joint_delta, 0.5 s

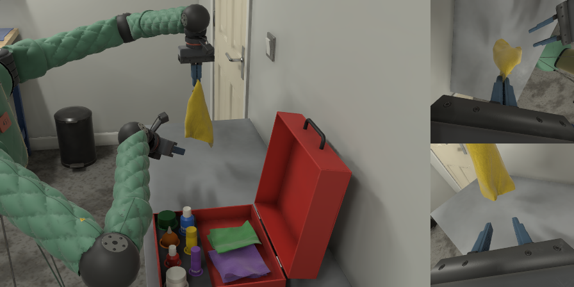R joints 70 46 -82 135 -150 55 -124, 641 12 120, 61 59 -53, 70 -72 -1, 43. L joints 96 41 -78 107 99 -103 -17, 729 137 297, 0 0 -100, -100 -9 0, 2. Torso joints 603. Base. Camera 532 -1376 831, 15 88 -45, 99 -17 1

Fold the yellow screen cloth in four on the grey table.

L500500500500500500500498 B500500500
